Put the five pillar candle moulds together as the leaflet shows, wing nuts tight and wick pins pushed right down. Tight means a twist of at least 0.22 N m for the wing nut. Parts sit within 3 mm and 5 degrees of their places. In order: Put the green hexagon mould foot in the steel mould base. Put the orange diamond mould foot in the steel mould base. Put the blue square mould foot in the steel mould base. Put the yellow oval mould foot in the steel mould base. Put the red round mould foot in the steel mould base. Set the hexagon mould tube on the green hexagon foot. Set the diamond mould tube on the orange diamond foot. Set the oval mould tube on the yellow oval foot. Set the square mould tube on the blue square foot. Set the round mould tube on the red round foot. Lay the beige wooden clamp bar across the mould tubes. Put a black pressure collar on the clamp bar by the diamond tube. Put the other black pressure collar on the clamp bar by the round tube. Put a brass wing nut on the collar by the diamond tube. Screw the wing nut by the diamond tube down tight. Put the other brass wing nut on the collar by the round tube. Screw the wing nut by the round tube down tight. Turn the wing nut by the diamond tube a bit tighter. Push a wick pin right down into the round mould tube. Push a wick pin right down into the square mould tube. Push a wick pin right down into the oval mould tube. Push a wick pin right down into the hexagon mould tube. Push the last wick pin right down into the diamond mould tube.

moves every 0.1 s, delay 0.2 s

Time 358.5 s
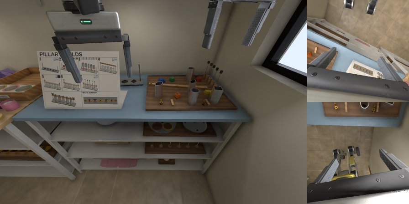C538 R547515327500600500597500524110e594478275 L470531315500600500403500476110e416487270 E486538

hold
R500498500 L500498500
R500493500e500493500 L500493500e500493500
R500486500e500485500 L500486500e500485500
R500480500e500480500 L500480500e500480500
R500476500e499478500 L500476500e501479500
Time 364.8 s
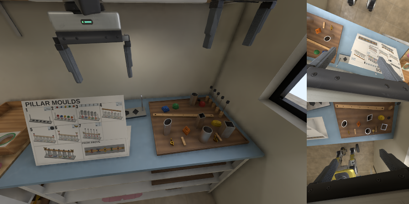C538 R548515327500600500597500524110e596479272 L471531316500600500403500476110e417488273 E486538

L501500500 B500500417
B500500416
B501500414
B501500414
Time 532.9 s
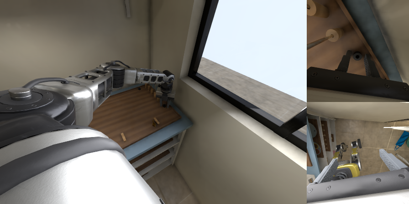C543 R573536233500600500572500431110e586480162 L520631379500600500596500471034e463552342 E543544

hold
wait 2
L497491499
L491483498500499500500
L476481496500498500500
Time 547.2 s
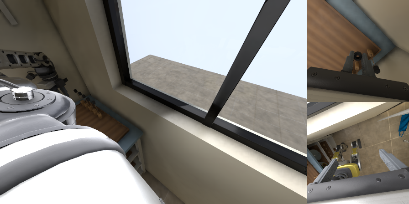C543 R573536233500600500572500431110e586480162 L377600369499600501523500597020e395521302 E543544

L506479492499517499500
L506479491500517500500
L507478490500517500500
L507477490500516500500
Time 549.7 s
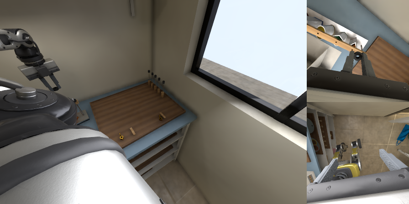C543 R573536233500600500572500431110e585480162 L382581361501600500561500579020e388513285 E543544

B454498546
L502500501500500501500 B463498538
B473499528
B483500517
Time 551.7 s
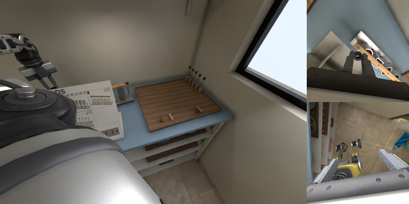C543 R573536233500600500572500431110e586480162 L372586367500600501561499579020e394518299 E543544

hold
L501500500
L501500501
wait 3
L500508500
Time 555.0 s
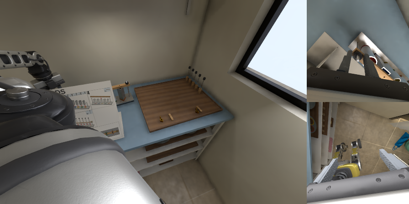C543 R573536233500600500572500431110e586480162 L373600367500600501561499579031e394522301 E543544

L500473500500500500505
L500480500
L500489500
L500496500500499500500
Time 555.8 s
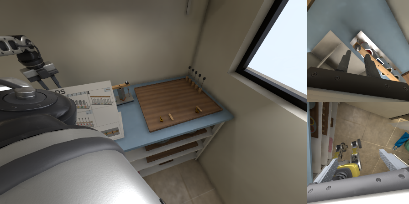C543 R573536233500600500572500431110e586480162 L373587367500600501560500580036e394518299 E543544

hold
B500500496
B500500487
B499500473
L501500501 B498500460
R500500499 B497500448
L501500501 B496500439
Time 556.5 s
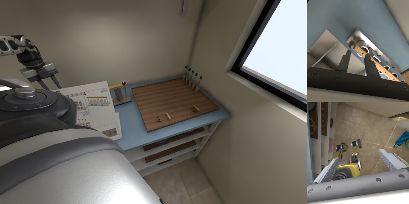C543 R573536233500600500572500431110e584480160 L373587367500600501560499580036e395518301 E543544

B495500431
B495500427
B496501427
L501500500 B496501429
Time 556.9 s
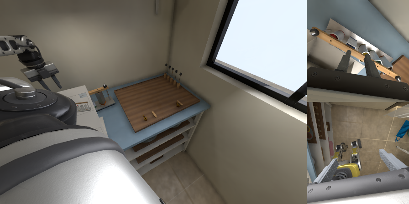C543 R573536233500600500572500431110e584480159 L373587368500600501560500580036e396518302 E543544

R500500500 B496500433
L500500500 B496500441
L499499499 B497500451
B498500462
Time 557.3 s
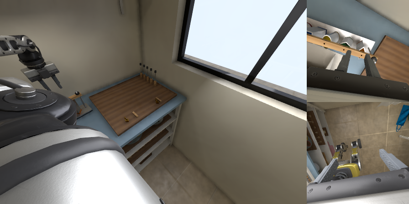C543 R573536232500600500572500431110e584480159 L374587368500600501560500580036e395518301 E543544

R500500501 B499500475
R500500501 L499500499 B499500489
L498500499
hold
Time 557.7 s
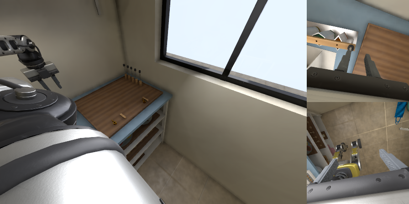C543 R573536233500600500572500431110e585480161 L373587368500600501560500580036e394518299 E543544

hold
hold
hold
hold
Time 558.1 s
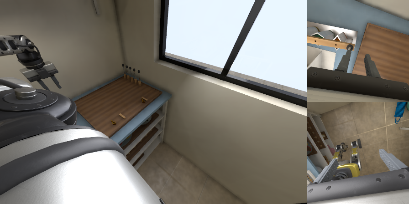C543 R573536233500600500572500431110e586480162 L373587367500600501560500580036e394518299 E543544

L510504497
L521508493
L532513489
L540516487
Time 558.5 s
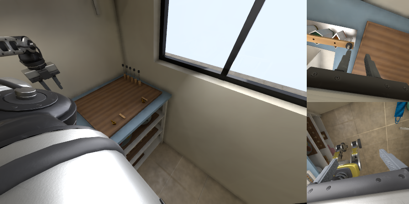C543 R573536233500600500572500431110e586480162 L378589366500600501560500580036e393517297 E543544

L545518486
L546518486e499496494
L546518486e500499499
L546518486e501499502
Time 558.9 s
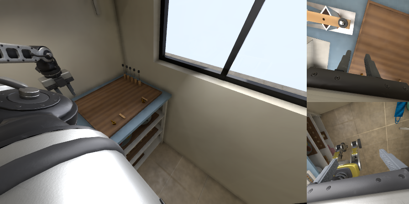C543 R573536233500600500572500431110e586480162 L396597360499600501560500580036e392513293 E543544

L546518486499499499500e502500506
L546518486e503501510
L546519486e504502513
L546518486e505505516
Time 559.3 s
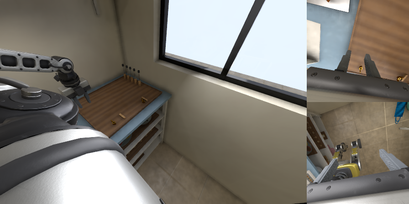C543 R573536233500600500572500431110e586480162 L416605353500600500559500580036e393513295 E543544

L545518486e506509519
L544518486
L538517488
L529516491
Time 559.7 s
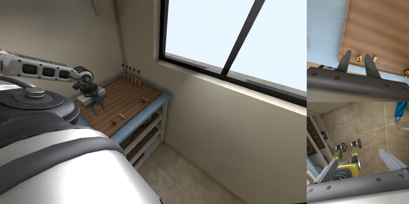C543 R573536233500600500572500431110e586480162 L436613347500600500559500580036e396517303 E543544

L517516495
L507515498
L501509500
L500503500
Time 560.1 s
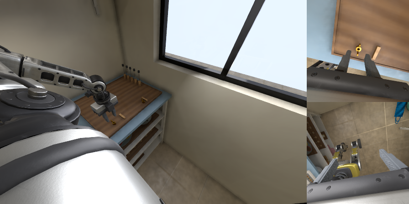C543 R573536233500600500572500431110e586480162 L444620344500600500559500580036e399520310 E543544

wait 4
L499500500
hold
L499500500
hold
hold
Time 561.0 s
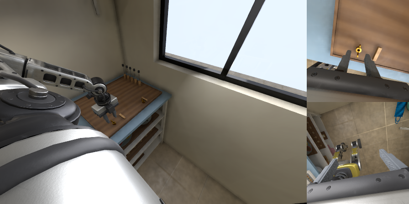C543 R573536233500600500572500431110e586480162 L444621344500600500559500580036e399521310 E543544

hold
Le497504497
Le495509494
L500500500e495510494
Le495512493
Le496512494
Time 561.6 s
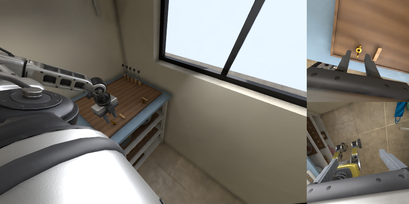C543 R573536233500600500572500431110e586480162 L444621344500600500559500580036e397524308 E543544

Le496512494
Le496511494
L500500500500499500500e496512494
Re500500500 Le497512494
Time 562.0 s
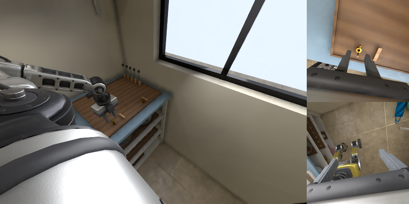C543 R573536233500600500572500431110e585480162 L444620344500600500559500580036e396528305 E543544

Le498512493
hold
hold
hold
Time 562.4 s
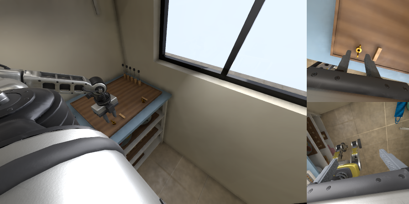C543 R573536233500600500572500431110e586480162 L444621344500600500559500581036e394533303 E543544

hold
L501507501
L502515502
L501520502
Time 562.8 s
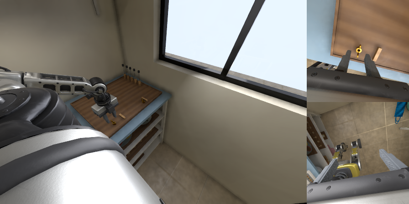C543 R573536233500600500572500431110e586480162 L444622344500600500559500581036e395533304 E543544

L501520501
L500516500
L500511500
L500505500
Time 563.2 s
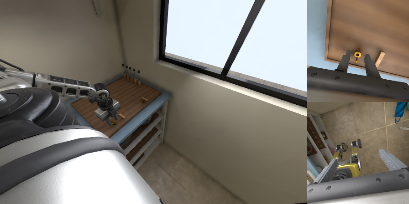C543 R573536233500600500572500431110e586480162 L445630345500600500559500581036e398533309 E543544

hold
L500500500
L500500500500500500472
hold
hold
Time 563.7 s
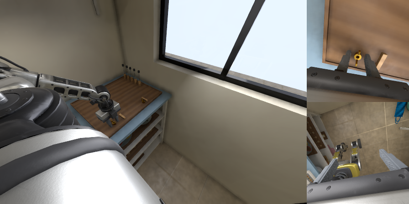C543 R573536233500600500572500431110e586480162 L445631345500600500559500581036e398533310 E543544

hold
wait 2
L497490501
L491480502
L477475504500499500500
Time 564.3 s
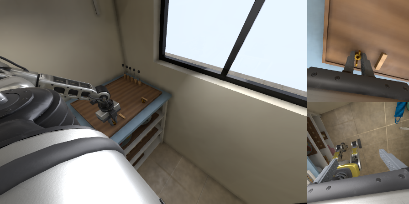C543 R573536233500600500572500431110e586480162 L444631345500600500559500581017e398533309 E543544

L464474507
L456473508
L454472509500499501500
L454472509
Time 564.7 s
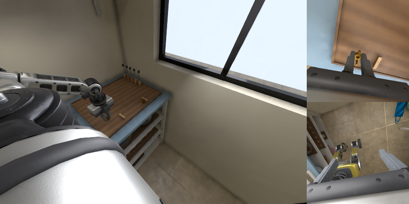C543 R573536233500600500572500431110e586480162 L433620348500600500558500581017e391531296 E543544

L455472509500499500500
L454471509500499500500e496498482
L454471509500499501500e497501486
L455472509500499501500
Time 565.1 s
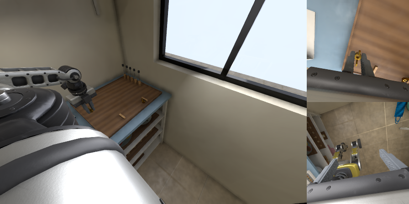C543 R573536233500600500572500431110e586480162 L413607352500600500557500582017e389529287 E543544

L454472510
L454472510500499500500
L455472509
L457473508500499501500e502497507
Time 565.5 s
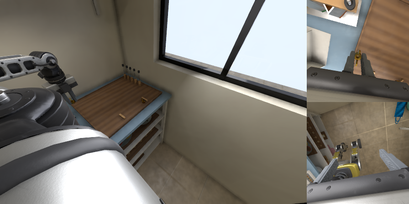C543 R573536233500600500572500431110e586480162 L392594356500600500556500583017e388527285 E543544

L461476508e503498511
L469484506e503498510
L478494505e502502510
L488505503e501504506
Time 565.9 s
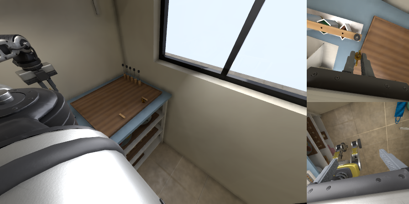C543 R573535233500600500572500431110e585480162 L375582360500600500555500584017e389525289 E543544

L496512501e500504503
L500509500e500501499
hold
hold
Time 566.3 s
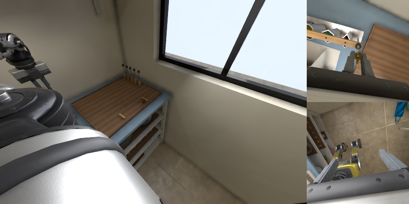C543 R573536233500600500572500431110e586480162 L370586360499600500555500584017e390527291 E543544

L500500500
L500502500
L500509501
L499517501
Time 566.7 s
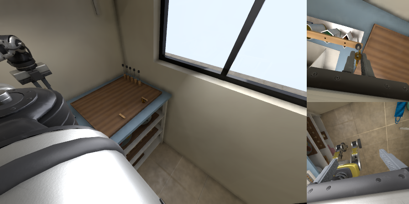C543 R573536233500600500572500431110e586480162 L370586360499600500555500584017e390527291 E543544

L499519502
L499518501
L500514501
L500510501
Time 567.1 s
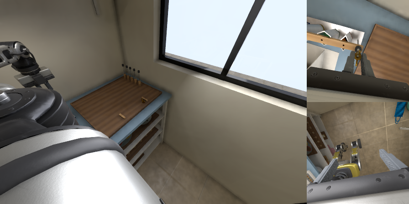C543 R573536233500600500572500431110e586480162 L370593361499600500555500584017e390529292 E543544

L500508500
L500507500
L500504500
hold
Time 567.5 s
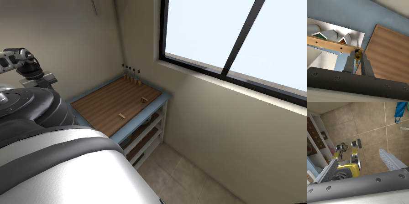C543 R573536233500600500572500431110e586480162 L370597361499600500555500584017e390530293 E543544

hold
L500502500500521500500e499503498
L500502500500543500500
L500502500500552500500
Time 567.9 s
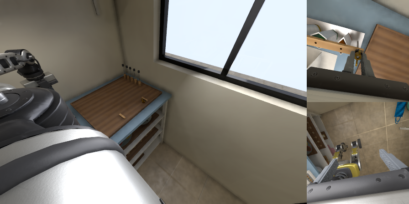C543 R573536233500600500572500431110e586480162 L370598361499600500565500576017e390530293 E543544

L500502500500549500500e499503499
L500502500500531500500
L500502500500512500525
hold
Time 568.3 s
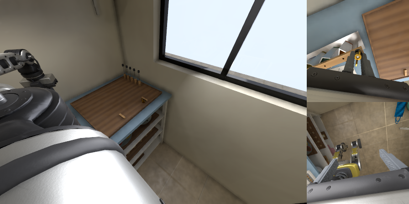C543 R573536233500600500572500431110e585480162 L370597361500600501597500523017e390531292 E543544

hold
hold
L501498500
L504493501
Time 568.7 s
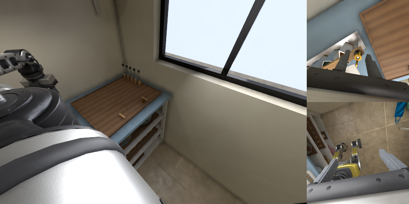C543 R573536233500600500572500431110e585480162 L370598361499600501598500520042e390531292 E543544

L507489503
L507492512500499500500
L507497519500497500500
L511500516500497500500
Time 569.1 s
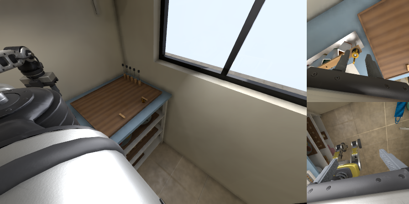C543 R573536233500600500572500431110e585480162 L372594364499600501598500521042e391530294 E543544

L516500507500497500500
L519500496e496502492
L518500487500498499500
L509500480500497499500
